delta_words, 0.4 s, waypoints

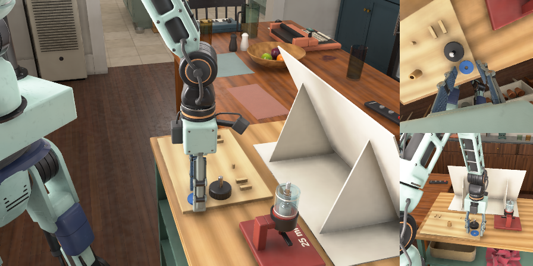R -1 536 681, 0 100 0, 11 0 -99, 57. Base. Camera 566, 0 50 86, 100 -1 0

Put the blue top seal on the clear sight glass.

R up 1 tipaway 0 close 10
